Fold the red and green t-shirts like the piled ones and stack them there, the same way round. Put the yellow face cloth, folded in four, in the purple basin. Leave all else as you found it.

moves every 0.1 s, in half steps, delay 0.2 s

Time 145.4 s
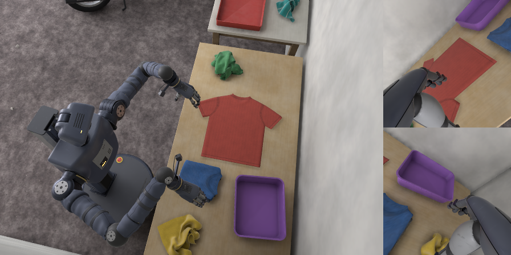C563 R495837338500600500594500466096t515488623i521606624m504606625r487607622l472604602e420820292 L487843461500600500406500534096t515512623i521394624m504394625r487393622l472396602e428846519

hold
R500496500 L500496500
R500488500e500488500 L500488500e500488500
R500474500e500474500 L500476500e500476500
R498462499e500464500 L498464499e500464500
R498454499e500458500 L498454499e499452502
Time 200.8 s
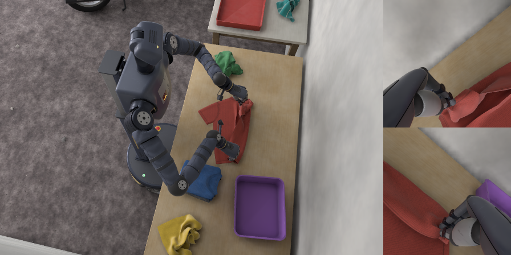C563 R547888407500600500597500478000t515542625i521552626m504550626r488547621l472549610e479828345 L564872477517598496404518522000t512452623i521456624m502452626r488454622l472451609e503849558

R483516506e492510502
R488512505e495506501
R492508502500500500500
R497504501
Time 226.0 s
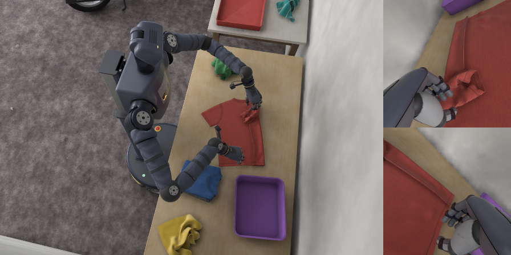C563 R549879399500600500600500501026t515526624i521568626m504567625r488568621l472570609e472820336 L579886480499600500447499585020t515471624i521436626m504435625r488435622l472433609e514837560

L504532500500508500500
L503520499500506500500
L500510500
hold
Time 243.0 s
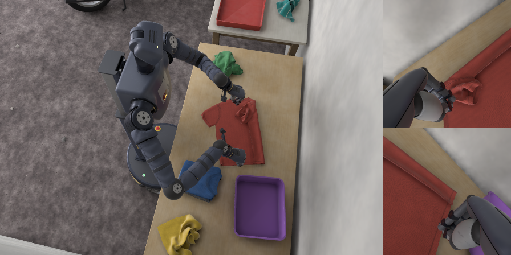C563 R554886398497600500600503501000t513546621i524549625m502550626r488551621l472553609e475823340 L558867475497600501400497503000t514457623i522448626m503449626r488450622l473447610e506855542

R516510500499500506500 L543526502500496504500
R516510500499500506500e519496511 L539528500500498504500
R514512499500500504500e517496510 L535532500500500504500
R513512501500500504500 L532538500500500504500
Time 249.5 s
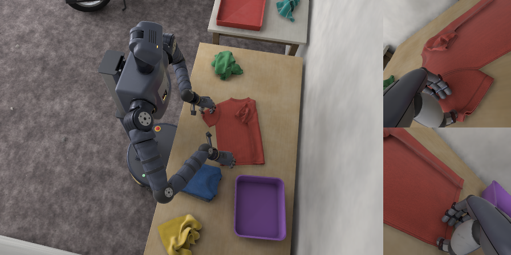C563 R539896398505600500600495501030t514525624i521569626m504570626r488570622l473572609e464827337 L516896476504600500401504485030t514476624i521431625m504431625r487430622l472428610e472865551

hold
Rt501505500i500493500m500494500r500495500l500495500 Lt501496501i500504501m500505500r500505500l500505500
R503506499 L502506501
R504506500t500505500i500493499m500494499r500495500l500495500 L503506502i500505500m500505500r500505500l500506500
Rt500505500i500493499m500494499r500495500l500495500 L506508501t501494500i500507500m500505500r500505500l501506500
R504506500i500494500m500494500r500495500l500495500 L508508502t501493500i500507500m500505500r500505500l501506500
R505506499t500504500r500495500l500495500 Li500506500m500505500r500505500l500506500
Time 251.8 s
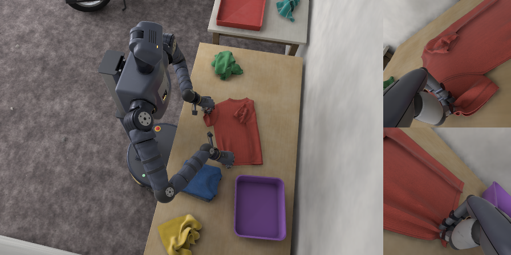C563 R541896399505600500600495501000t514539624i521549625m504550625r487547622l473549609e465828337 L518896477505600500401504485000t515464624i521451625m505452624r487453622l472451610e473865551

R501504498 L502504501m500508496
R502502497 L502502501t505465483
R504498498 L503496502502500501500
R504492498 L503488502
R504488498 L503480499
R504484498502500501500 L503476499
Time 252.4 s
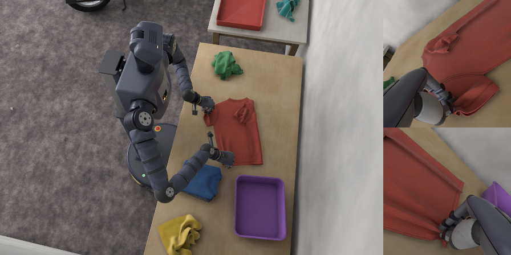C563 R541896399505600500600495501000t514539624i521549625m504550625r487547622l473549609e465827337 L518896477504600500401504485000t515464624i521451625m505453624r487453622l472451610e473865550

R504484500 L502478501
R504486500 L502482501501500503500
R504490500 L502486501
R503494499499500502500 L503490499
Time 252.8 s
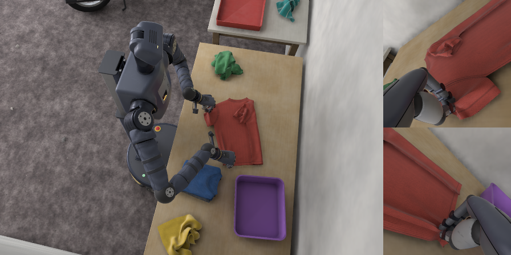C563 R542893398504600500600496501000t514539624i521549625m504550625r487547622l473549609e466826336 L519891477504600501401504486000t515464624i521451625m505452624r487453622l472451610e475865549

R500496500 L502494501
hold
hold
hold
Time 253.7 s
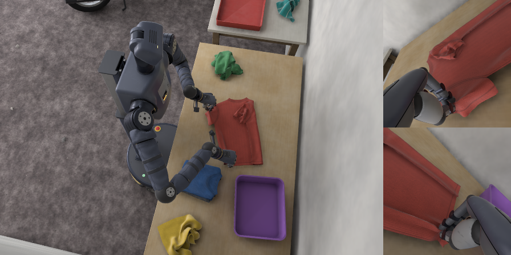C563 R543891398503600500600497501000t514539624i521549625m504550625r487547622l473548609e466825337 L520887477503600501401503485000t515464624i521451625m505452624r487453622l472451610e476866548

R506494501500498504500 L529464498498504503500
R509496501 L532466500501504503500
R509498501500500504500 L535472500502506501500
R509496501 L539476500500506500500
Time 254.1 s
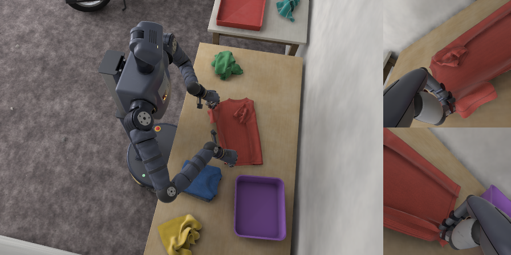C563 R544890399501600500600499501000t514539624i521549625m504550625r487547622l473548609e468824337 L525880477501600500401501487000t515464624i521451625m505452624r487454622l472451610e482865545

R509496501501500503500 L543476502498504499500
R509496501500500504500 L547480502500504500500
R511498502 L548484501500506500500
R512498500500500504500 L548488501500506500500
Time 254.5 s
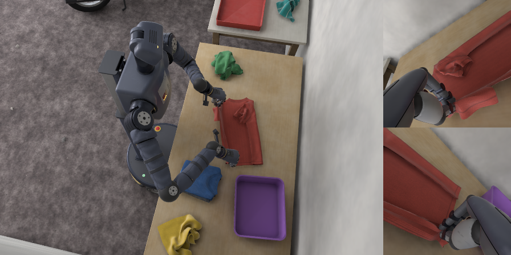C563 R546889399498600500600502502000t514539624i521550625m504550625r487547622l473548609e470824338 L532875477500600500400500491000t515464624i521451625m505452624r487454622l472451610e489864543

R510500499500500504500 L547494502500506500500
R512500500500500504500 L547502502499506502500e524486507
R511500502500500504500 L549508503500506504500
R512502500499500506500 L550514502499506506500
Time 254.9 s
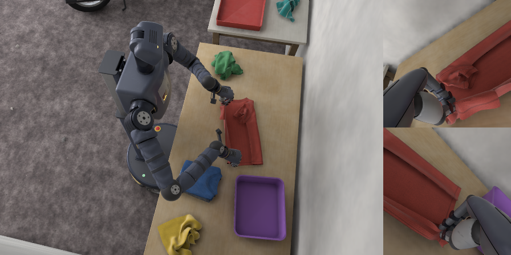C563 R548889398495600500600505501000t514539624i521550625m504550625r487547622l473548609e473823339 L543871477500600500400500495000t515464624i521451625m505452624r487454622l472451610e495861543

R512504500500500507500 L548518501499506509500
R511506502500500507500 L548520501499506509500
R511504502499500506500 L544520500499508509500
R510506499499500506500 L538524502500506507500
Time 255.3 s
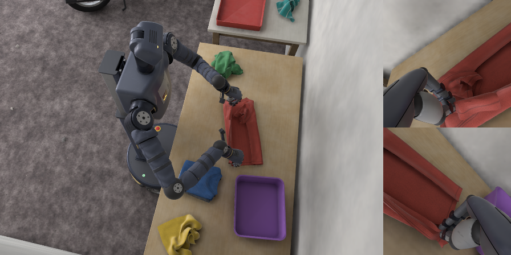C563 R550889399490599500599510502000t514539624i521550625m504550625r487547622l473548609e476823340 L554874477494600500400494500000t515464624i521451625m505452624r487454622l472451610e500859543

R512506500500500507500 L536528502499506506500
R512508500500500507500 L532534500499506506500
R509508501499500506500 L530536501501504505500
R509510501500500504500 L525536501501504505500
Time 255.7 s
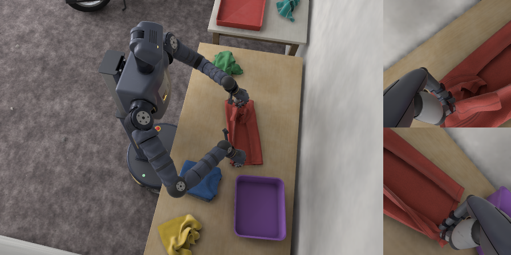C563 R553891399485599500599515502000t514539624i521550625m504550625r487547622l473548609e479823342 L563880477488599500401488505000t515464624i521451625m505452624r487454622l472451610e503858542

R509508501500500504500 L519534499
R505506499 L512528500499502502500
R503504499501500503500 L506520501499502502500
L503510499
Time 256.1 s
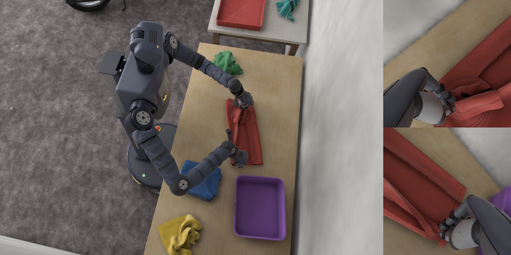C563 R554893399481598500598519502000t514539624i521550625m504550625r487547622l473548609e482824344 L568886477484599502402484508000t515464624i521451625m505452624r487454622l472451610e504857540

R502500501 L500504500
L500500500
hold
hold
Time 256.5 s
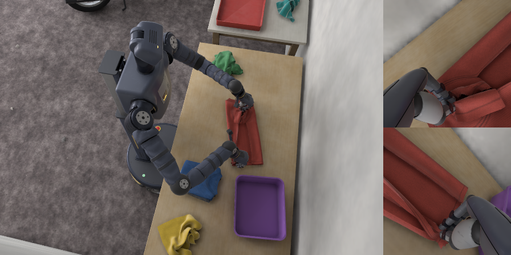C563 R555893399479598500598521502000t514539624i521550625m504550625r487547622l473548609e482824345 L569890477483599501402483509000t515464624i521451625m505452624r487454622l472451610e504858540

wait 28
Lt504466484
R498502499500502493500t505530485i498484492m500493496r500503500l499503500e496496495 L498500499501500494500t504471487i498517492m499505497r500497500l499498500
R498502499499502486500t503511495i500501500m500505499r500507500l498511501 L498500499500500488500t501488496i499501499m499493500r499489501l497490501
R496500500500500484500t501490500i500514501m500516500r499517500l498517501 L496500500499500486500t500508500i500486500m499482501r499481500l499481501
R496500500500500484500t501483500i499518500r500520501l500518500 L496500500499500486500t500514501i500481500m500478502r500480500l501480500
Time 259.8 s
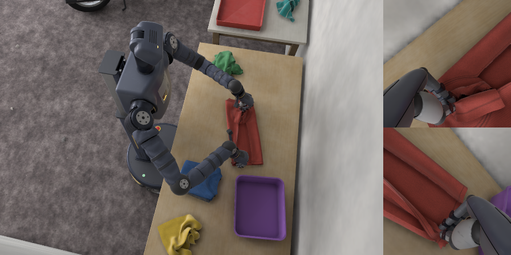C563 R555893399481598500598519501000t514539624i521550626m504551625r487547622l473549609e482824344 L569890477485599502402485509000t515463624i521450625m505452624r487453622l472450609e503858540

R497500498500500484500t501480501i499518499m500515500r500513500 L496500500499500486500t500518501i500480499m500483501l502487499
R497500501500500484500t500489501i499510499r501509500l501507499 L497500501499500486500t500510501i500489500m500492500r501493500l502494499
R498500499500500484500t500497500i500503499m500504500r500504499l501505500 L497500501499500486500t500503500i500497500l501497499
R496502500500500484500l501503500 L497500498499500486500
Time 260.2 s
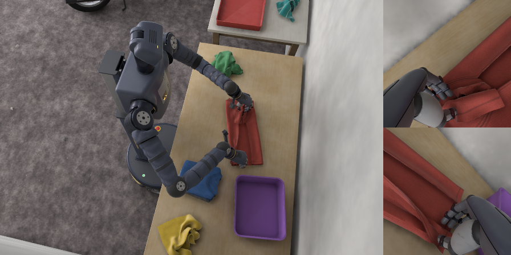C563 R555894398493600500600507501026t515526624i521567626m504567625r487567622l472568610e478825342 L569890477496600501401496509027t515474624i521432626m504431626r487432622l472430610e500859543

R496500500501500482500t500501500 L497500498499500486500m500501500
R496500500500500484500 L497500498499502486500
hold
R500500500499500497500 L499502502499500497500
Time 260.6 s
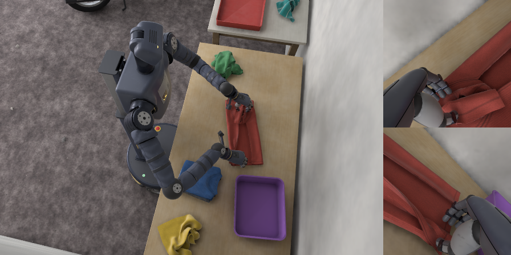C563 R555894398506600500600494501033t515523624i521570625m504571625r487571621l473573609e473827341 L569890477506600500401506509033t515477624i521429626m504429625r488429622l473427609e496860545

hold
L500500500
hold
hold
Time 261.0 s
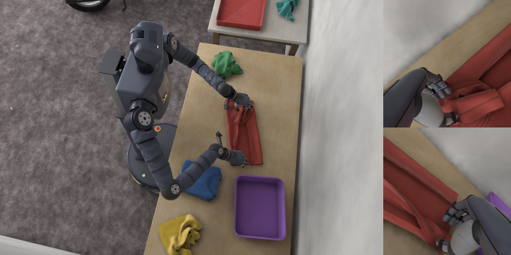C563 R555894398510599500599490501032t515523624i521570625m504571625r487571621l473573609e471828340 L569890477510599499401510510033t515477624i521429626m504430625r488429622l473427609e494860546

hold
L500498500
hold
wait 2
R506500501501500498500 L505502499499500497500e505496503
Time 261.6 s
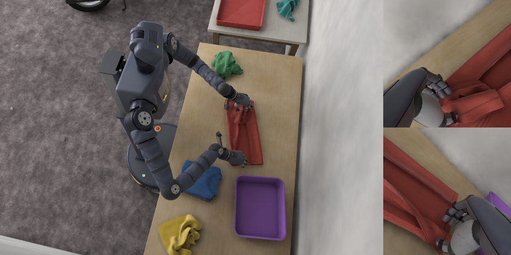C563 R555894398510599500599490501032t515523624i521570625m504571625r487571621l473573609e471828340 L569890477510599499401510510033t515477624i521429626m504430625r488429622l473427609e494860546

R513502501 L510502499
R522502502500500496500 L519502499499500495500
R530502501501500494500 L524502498498500492500
R535502500 L532502498498500492500
R540500498499500497500 L538500499
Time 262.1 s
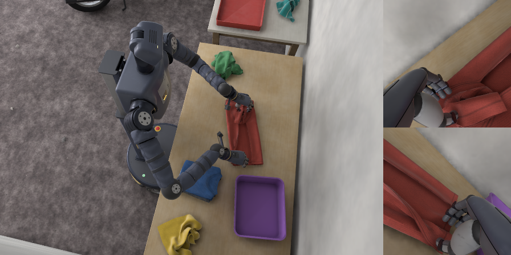C563 R558894398512599500599488501033t515523624i521570625m504571625r487571621l473573609e473829341 L571890476513599499401513510033t515477624i521429626m504430625r488429622l473427609e495860546

R547498500e530496516 L544496500
R546496501e532492517 L546492501501500498500
R534492501 L535488504
R520488505 L519482507500502500500
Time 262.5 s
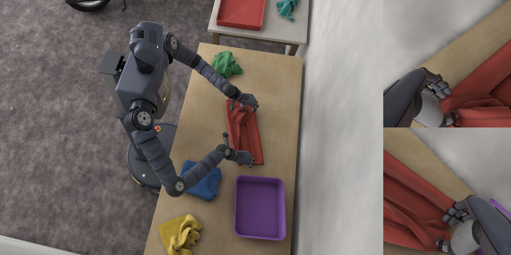C563 R566894398514599500599486501033t515523624i521570625m504571625r487571621l473573609e477829345 L579890476516599498402517510033t515477624i521429626m504430625r488429622l473427609e499859544

R512480507499496502500 L510476511499506502500
R508470510501492503500 L506472513501510503500
R507462511500488504500 L507468516500516504500
R506458510500486504500 L507462516500520507500
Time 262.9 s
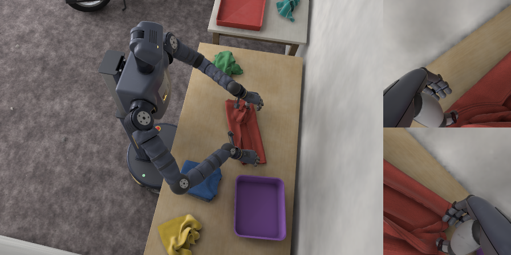C563 R572891399513599500599487502033t515523624i521570625m504571625r487571621l473573609e482828347 L584887477516599498402516512033t515477624i521429626m504430625r488429622l473427609e502857544

R504454509500486504500 L506460517500520507500
R502456508499486506500 L505462515500518507500
R501464505499488506500 L503472511501516505500
R502474504500492504500 L502480508502512504500
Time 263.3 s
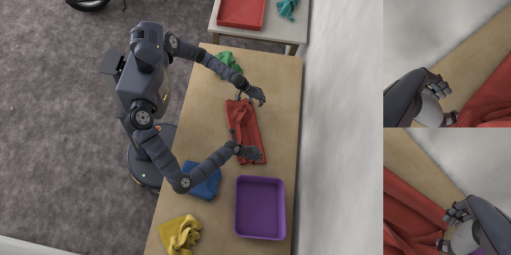C563 R573883402510599501599490512032t515523624i521570625m504571625r487571621l473573609e484822345 L586879481512599497404512525033t515477624i521429626m504430625r488429622l473427609e506851549

R501486503 L500490504
hold
L500500500
hold
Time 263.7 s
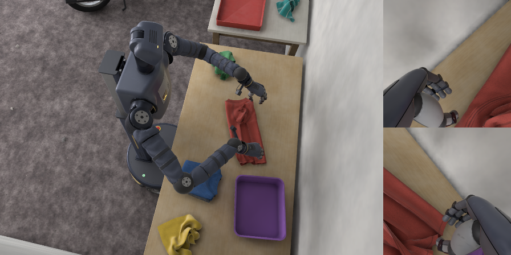C563 R573877402507600501598493518032t515523624i521570625m504571625r487571621l473573609e486818345 L586874482508600497406509533033t515477624i521429626m504430625r488429622l473427609e509848552

hold
hold
hold
L500502500
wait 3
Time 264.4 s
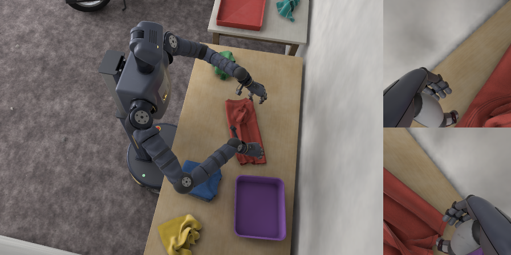C563 R573877403507600501598493518032t515523624i521570625m504571625r487571621l473573609e486818345 L586874483508600497406509533033t515477624i521429626m504430625r488429622l473427609e509848552

R493500496500502496500t500505500i500497500m500496500r500495500l500496500
R483502493502502492500
R473504491504504486500i500497500m500496500l500496500
R466504491504506481500t500502499i500499500m500499500e456516476
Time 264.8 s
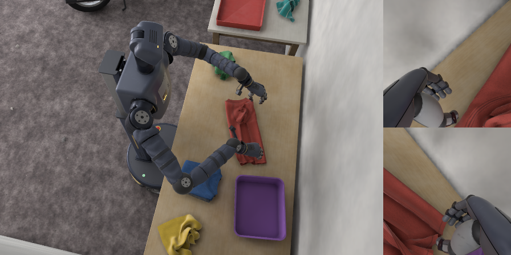C563 R572877402509600501598491517029t515525624i521569625m504569625r487569621l473571609e485818344 L586875483508600497406509533033t515477624i521429626m504430625r488429622l473427609e509848552

R459508490503508479500t501510497i500496499m500498499e449522477
R458512489504510474500t500502500i500500501m500499500e441530482
R459516490504508474500t500508498i500497499m500498499
R464520490504508474500t501512496i500494498m500496499
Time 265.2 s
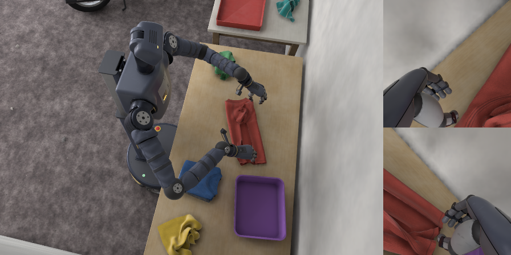C563 R565878400524597503596476512018t516532623i521565625m504566625r487566621l473568609e476822339 L586875483508600497406509533033t515477624i521429626m504430625r488429622l473427609e509848552

R467524492502508473500t499495501i500499500m500500501
R471526494502508473500
R473532495502508473500i500504502
R475538495500508472500t500496501m500501500
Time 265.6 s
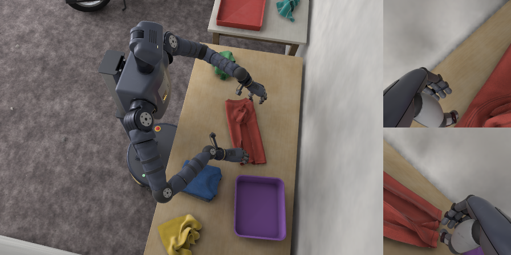C563 R559882398540592503591460506008t516540621i521562624m504563624r487566621l473568609e463830338 L586875483508600497406509533033t515477624i521429626m504430625r488429622l473427609e509848552

R480542498501506475500
R489540498502504478500
R507534500500502484500
R523526500499500490500e509522519
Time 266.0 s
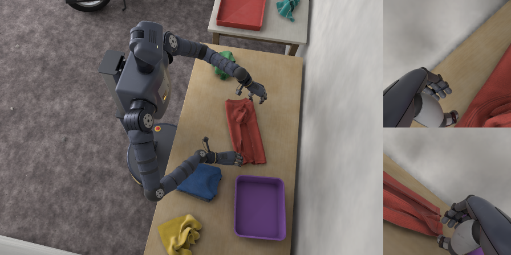C563 R554890398559581501581441501022t515528624i521566626m504565625r487566621l473568609e452840341 L586875483508600497406509533033t515477624i521429626m504430625r488429622l473427609e509848552

R533512499499500495500e521512512
R532502500e522506510
R525502501
R518500501t500498501
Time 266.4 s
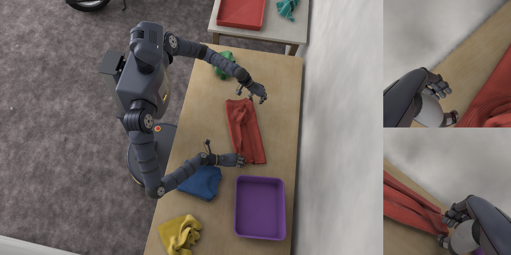C563 R559894397564577501577436501021t515530624i521566626m504565625r487566621l473568609e452846346 L586875483508600497406509533033t515477624i521429626m504430625r488429622l473427609e509848552

hold
R503500499t500497501
hold
hold
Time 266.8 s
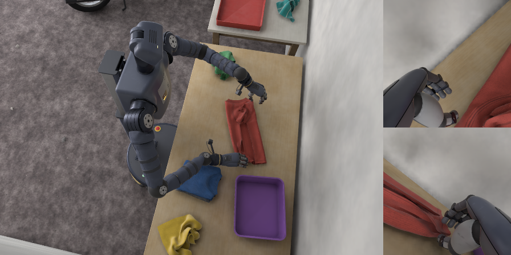C563 R562894397564577500577436501021t515530624i521566626m504565625r487566621l473568609e455846347 L586875483508600497406509533033t515477624i521429626m504430625r488429622l473427609e509848552

R503502499500500504500t500504500i500494500m500495500r500495500l500495500
R503502499501500510500
R504502500500500512500t500504500i500494500m500495500r500495500l500494500 L502500501
R504500500500500512500t500504500i500494500m500495500r500495500l500494500
R503498499500500512500t500504500i500494500m500495500r500495500l500494500
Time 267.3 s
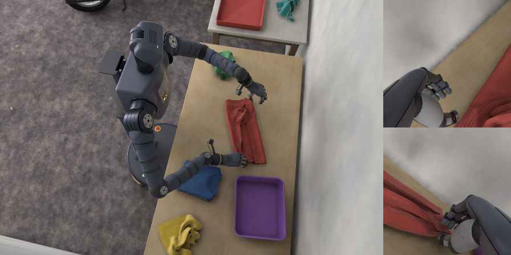C563 R562894397561580501580439500013t515533624i521561626m504561625r487562621l472564609e456845347 L586875483508600497406509533033t515477624i521429626m504430625r488429622l473427609e509848552

R503498499499498513500t500504500i500493500m500495500r500495500l500494500
R503500502499498513500t500505500i500493499m500495500r500495500l500494500
R503500502500500512500t500505500i500493499m500495500r500495500l500494500
R503500499500500512500t500505500i500494499m500494500r500495500l500494500
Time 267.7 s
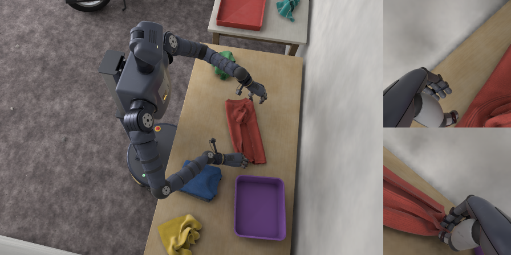C563 R563894397553585501585447501003t515537625i521554626m504556625r487556622l472556610e459842345 L586875483508600497406509533033t515477624i521429626m504430625r488429622l473427609e509848552

R503500499500500512500t500507499i500494498m500494499r500495500l500495500
R502500501499500513500t500508499m500494499r500495500
R502500501500500512500t501518494i498491497m500496498
R502500501500500507500t503532486i497484493m501492495
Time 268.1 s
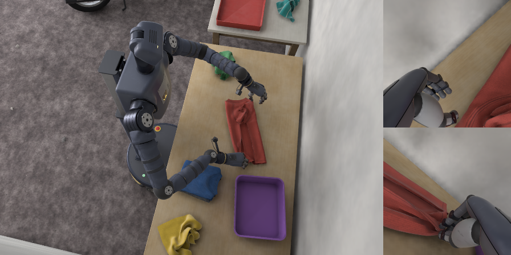C563 R563895397546589501589454501000t515537626i522551626m504551626r487551622l472550610e462840344 L586875483508600497406509533033t515477624i521429626m504430625r488429622l473427609e509848552

Rt505541479i497478490m501490494
R500500500
hold
hold
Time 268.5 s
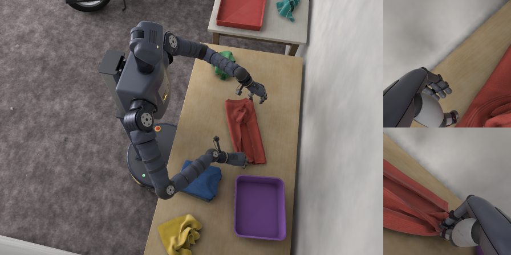C563 R563895398541591501591459501000t514540625i522550626m503550626r487547622l472549610e464838344 L587875483508600497406509533033t515477624i521429626m504430625r488429622l473427609e509848552

hold
R501502498
R502502497
hold
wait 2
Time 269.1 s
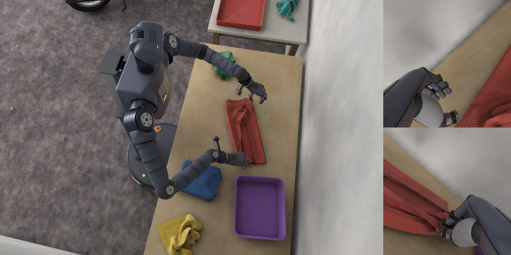C563 R563895397541591501591459501000t513541625i521550626m502549625r487547622l472549610e464838344 L586875483508600497406509533033t515477624i521429626m504430625r488429622l473427609e509848552

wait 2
R500496500
R497492501
R493488500497500501500
R490484501
R487482502
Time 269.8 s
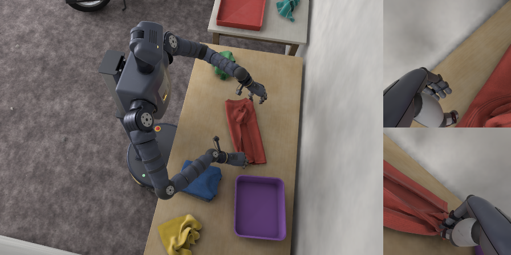C563 R563894397541591501591459501000t513541625i521550626m502549625r487547622l472549610e464838343 L587875483508600497406509533033t515477624i521429626m504430625r488429622l473427609e509848552

R484482500
R480482502
R478486501e491486488
R479490499
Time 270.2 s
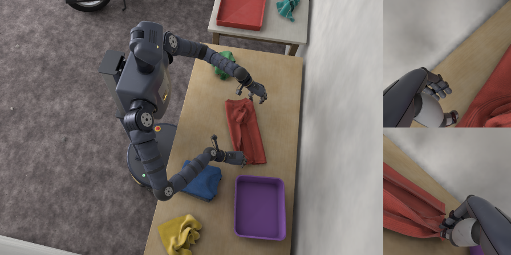C563 R560890397541591500591459501000t513541625i521550626m502549625r487547622l472549610e463836341 L587875483508600497406509533033t515477624i521429626m504430625r488429622l473427609e509848552

R482490499
R484494500
R488496500
hold
